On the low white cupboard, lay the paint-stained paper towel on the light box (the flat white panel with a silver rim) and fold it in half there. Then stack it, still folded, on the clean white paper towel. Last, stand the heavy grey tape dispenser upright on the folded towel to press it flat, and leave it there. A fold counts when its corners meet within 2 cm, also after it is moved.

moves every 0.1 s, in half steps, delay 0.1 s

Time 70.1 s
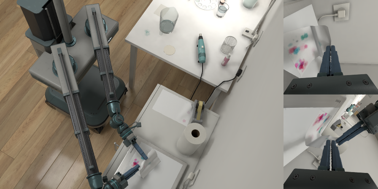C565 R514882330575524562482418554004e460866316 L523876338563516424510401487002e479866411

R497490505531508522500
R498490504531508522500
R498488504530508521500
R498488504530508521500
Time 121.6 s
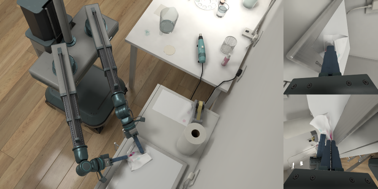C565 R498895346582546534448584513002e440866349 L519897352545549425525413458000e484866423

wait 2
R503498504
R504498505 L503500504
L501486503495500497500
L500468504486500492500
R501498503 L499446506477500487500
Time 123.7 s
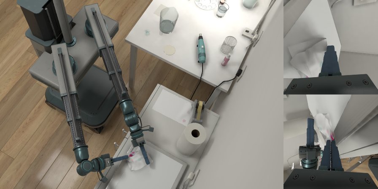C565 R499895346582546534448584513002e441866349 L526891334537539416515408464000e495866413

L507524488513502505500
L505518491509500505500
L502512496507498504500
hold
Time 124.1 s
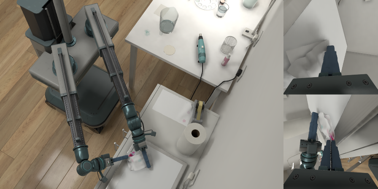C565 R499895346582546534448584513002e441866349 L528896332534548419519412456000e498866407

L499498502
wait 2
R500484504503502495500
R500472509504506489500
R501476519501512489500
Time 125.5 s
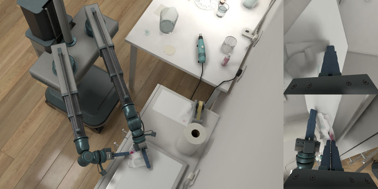C565 R500897351584548524447584516002e441866360 L527896331533547418517412456000e499866407

L481466506484526496500
L477470504488530498500
L473476503490532497500
L469482503492534498500
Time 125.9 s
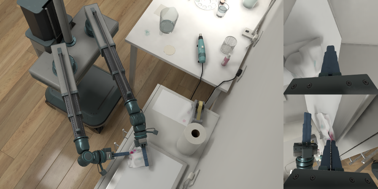C565 R500897351584549524447584516002e441866360 L524890332520538410508407463000e503866413

L463486500494534499500
L460490498496534500500
L457492499497532501500
L460494498497530501500
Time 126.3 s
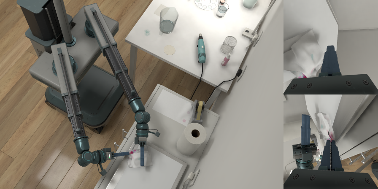C565 R500897351584549524447584516002e441866360 L516887332495534406498406466000e509866414

L464494499498524499500
L479496500500514500500
L492496502500506500500
hold
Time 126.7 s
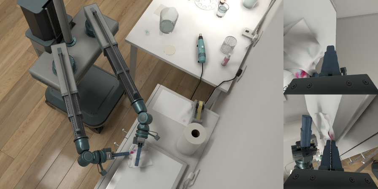C565 R500897351584549524447584516002e441866360 L510887332483533407493406467000e511866413

hold
R499500502 L485510510507494499500
R499500502499500502500 L474524518513488498500
L473532515517486498500
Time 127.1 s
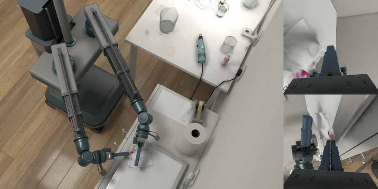C565 R500897351584549524447584516002e441866360 L509888332483535408493406466000e510866414

L487534507520486497500
L494530499517490498500
L499524497514496499500
L500512496
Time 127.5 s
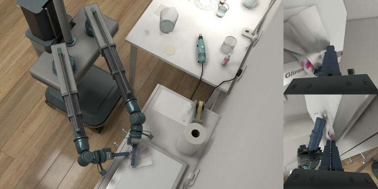C565 R500897351584549524447584515002e441866360 L505896334492547412496412453000e502866412

L498504495
L498500492
L498500487
L497500485
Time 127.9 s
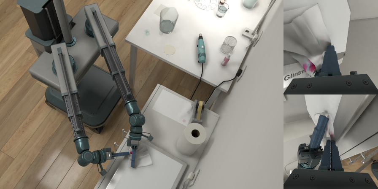C565 R500897351584549524447583515002e441866360 L506897332492549413495413451000e502866410

L497500485
hold
hold
hold
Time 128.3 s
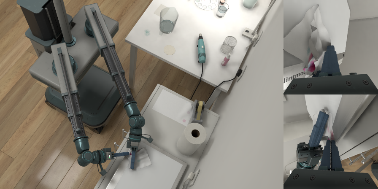C565 R500897351584549523447584515002e441866360 L505897330492549413496413451000e502866409

hold
hold
hold
L500492500496500500500
L501482503491500500500
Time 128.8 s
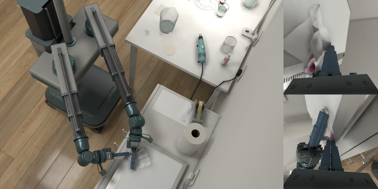C565 R500897351584549523447584515002e441866360 L505897330492549413496413451000e502866409

L502464508483498502500
L505450516477496501500
L509444533474492502500
L515446552475490500500
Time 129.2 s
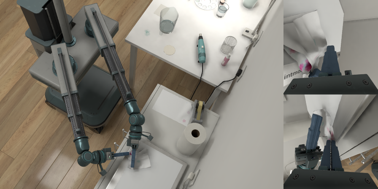C565 R500897351584549524447584515002e441866360 L506891332493540408497408460000e501866413

L521458569481488501500
L526470581487488499500
L529476584491488500500
L526480581491490500500
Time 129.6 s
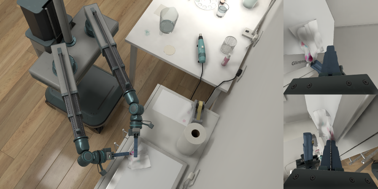C565 R500897351584549524447584515002e441866360 L511882347502526404500403474000e500866433

L524482573493490501500
L519486561496492500500
L512490536
L506494515498498499500
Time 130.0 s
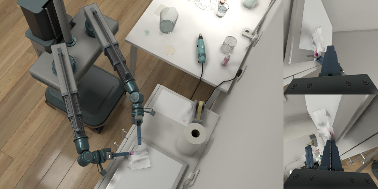C565 R500897351584549524447584515002e441866360 L515880361508522403501402478000e500866445

hold
hold
R500494504501500498510
R498488504502500496508
R496486503501500494500
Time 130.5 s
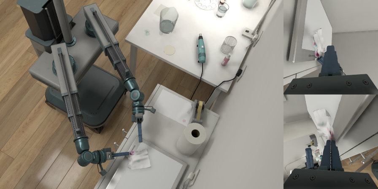C565 R500896351585548524448584516002e440866360 L516880361508522403501402478000e500866445

R491486500500500496500
R480484496501500494500
R468480492502500492500
R464476491503500490500
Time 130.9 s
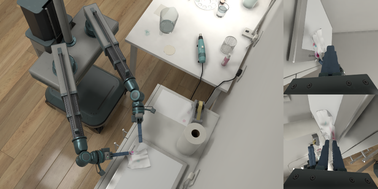C565 R498894350586545524451586517009e438866360 L516880361508522403501402478000e500866445

R469476494503498490500
R480484498
R493492501499500497500
hold
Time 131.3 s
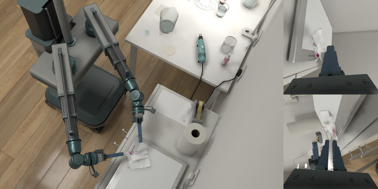C565 R492891349588539526456588518009e432866358 L516880361508522403501402478000e500866445

hold
hold
R475492486501502498500 L491508491504488502500
R452486471502504496500 L484516480508478502500
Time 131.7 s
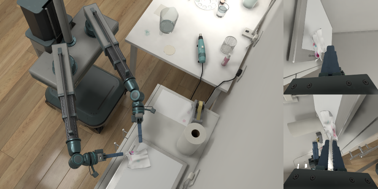C565 R492891348589539525456588518009e431866358 L516880361509522403502402478000e500866445

R446486466501504494500 L479516477509474500500
R457488474 L483514481508476502500
R463490480500502496500 L483514481508478502500
R461488476502504496500 L483514481508476502500
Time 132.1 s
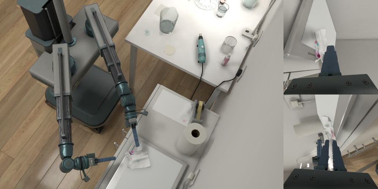C565 R482889342590536523460589520009e423866353 L512884356525528407507404473000e489866439

R459488475502504496500 L484514480508476502500
R461490476 L486512481507474504500
R474492486499502497500 L484514480507468504500
L482512479507464504500
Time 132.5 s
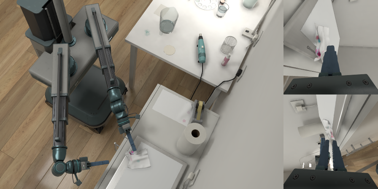C565 R473887336592533521462590522009e414866348 L507888350543535416515406469000e476866428

L481512476507464504500
L482514479506464506500
L484522484509468509500
L489528491512476511500
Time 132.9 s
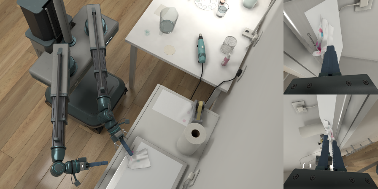C565 R473887336592533521463590521009e414866348 L504891346559540430525408469000e466866417

L495528497512484511500
L494520499509492509500
L492510502506496506500
L489502508
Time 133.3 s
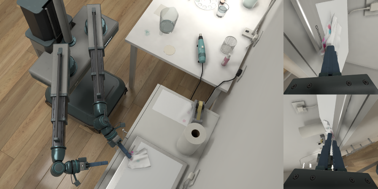C565 R473887336592533521462590521009e414866348 L502897345562549439535413466000e461866409

L485498510
L484494512498500499500
L488478509492498493500
L490460510488496484510
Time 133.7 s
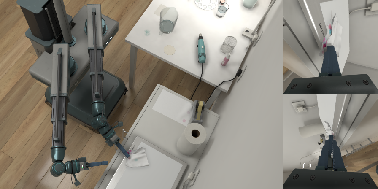C565 R473887336592533521462590521009e414866348 L499896347564547439534412467000e458866410

L477456521494496478507
L461464533505498475530
L455484539517500477500
L458506539527502485540
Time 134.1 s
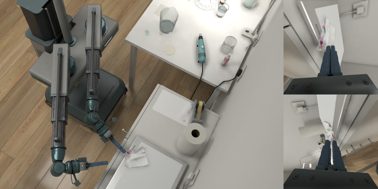C565 R473887336592533521463590521009e414866348 L494890351571537440521408468008e451866414

L467524530531506494540
L477532521530506499500
L490522510521504500500
L495508504
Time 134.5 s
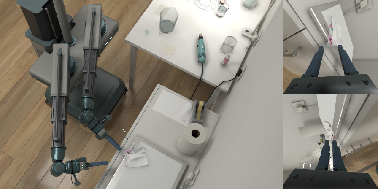C565 R473887336592533521462590521009e414866348 L488895357571546446516416448045e445866416

hold
hold
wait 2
L511502492501500503496
L522508485504500505500
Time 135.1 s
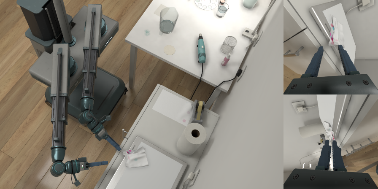C565 R473887336592533521463590521009e414866348 L488896356570547447516417447045e444866415

L527508480504500505500
L523504483
L525500484501500503500
L524498486
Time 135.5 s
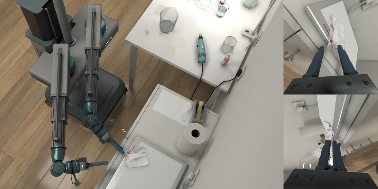C565 R473887336592533521462590521009e414866348 L493898352569550448518418445041e449866411

L516496491
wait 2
L498496504500500500460
L499496502
hold
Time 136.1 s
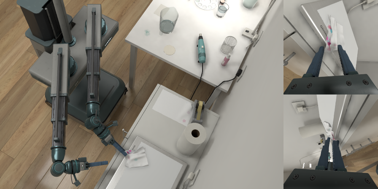C565 R473887336592533521462590521009e414866348 L496898350569551448518419445041e452866409

hold
hold
hold
hold
hold
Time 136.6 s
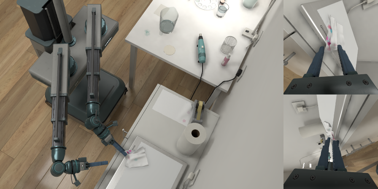C565 R473887336592533521462590521009e414866348 L496898350569551448518419445025e452866408

hold
hold
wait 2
L501496503498500499528
L497494505
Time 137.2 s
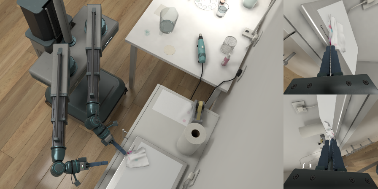C565 R473887336592533521462590521009e414866348 L496898350569550448518418445002e452866409

L486494513
L474492522496502498518
L474482536488506500500
L484474546478512502481
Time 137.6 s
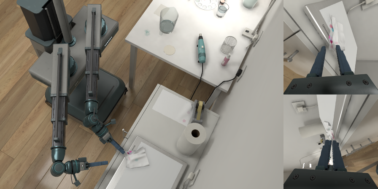C565 R473887336592533521463590521009e414866348 L492897353569549446517417446030e450866411

L506466547473518503500
L525464541472524505494
L539468533477530505500
L541474525481532506500
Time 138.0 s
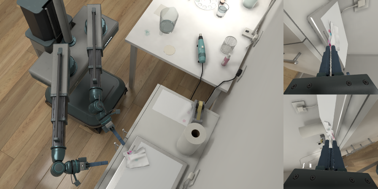C565 R473887336592533521463590521009e414866348 L494891362558540429514409460004e455866430

L542482514488532505500
L540490506493532505500
R513496501498500499503 L538494502495530504495
R539494496498500499503 L535494503495528504500
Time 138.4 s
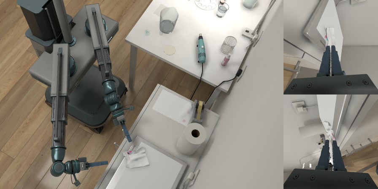C565 R474887336592533521463590521009e415866348 L504888364537535414508407465000e475866443

R557494492496500498503 L533494502497526505500
R564494492495502497497 L532494499497526505500
R568492492495502497500 L530496499498528504500
R570492493495502497488 L531494497498530504500
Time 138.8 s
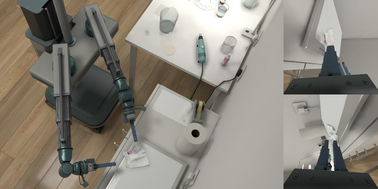C565 R487886334593532519464591519012e425866347 L512888364519535408505406465000e491866446

R577494497495502497500 L532498488500534504500
R585494508492500498500 L532502479503536504500
R589498524491500500500 L531506473504538500500
R585500536490502501500 L528506474505536498500
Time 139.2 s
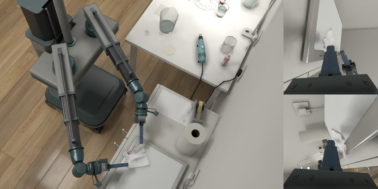C565 R505886335593532518465593514000e440866349 L519889360495537407498407464000e510866441

R586502543490502501500 L524506477504532497500
R583502541490502501500 L520504481503526499500
R557500529493500501500 L511502488502516501500
R522496514
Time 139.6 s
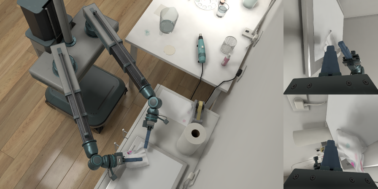C565 R520888342593534515464593509000e451866355 L523890356479539410491408462000e522866435

R501496503 L499496502500502500500
hold
hold
hold
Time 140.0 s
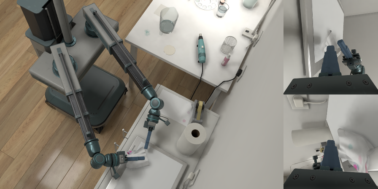C565 R521888343593534515464593508000e454866357 L523891355477539411490408462000e524866433

hold
R506504501500500504500 L500514500508500498500
R511512501498500508500 L501530498516500495500
R512518502499500511500 L502530496516500495500
R508522502498500512500 L500520500513500498500
R504524500497500514500 L499510502
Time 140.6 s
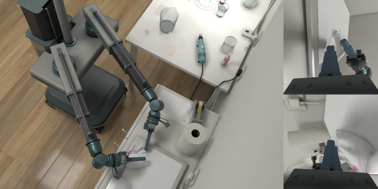C565 R523890342591538515460591508000e456866357 L523895355478547414488412455000e524866430

R502524501497500514500 L499502502503500499500
R502518501499500511500
R500512500499500506500
hold
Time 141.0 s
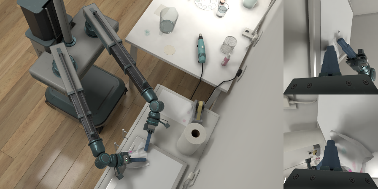C565 R524895342587547514452587507000e459866357 L523897355479549416488413452000e524866430

R499500502499500502500
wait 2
L499500502501500498500
hold
R500498500
R501498498
